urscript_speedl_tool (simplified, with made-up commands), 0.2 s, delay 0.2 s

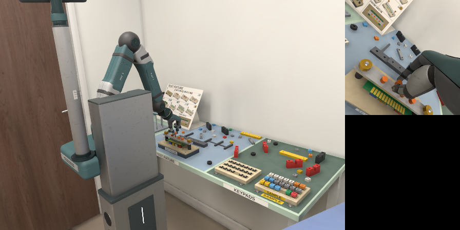R -15 551 1434, 3 100 8, 76 -7 65, 2, tips 16 34 124, 16 57 126, 7 45 63. Base. Camera 1518, -2 30 96, 100 6 0

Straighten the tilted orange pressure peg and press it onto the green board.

speedl(in_tool([-0.004, -0.001, 0.002, 0.00, 0.00, 0.00]), a=5)
rq_move(255)
set_thumb([0.005, 0.041, -0.021])
set_index([0.006, -0.037, -0.023])
set_middle([0.000, 0.000, 0.006])
set_base([0.000, 0.000, 0.00])
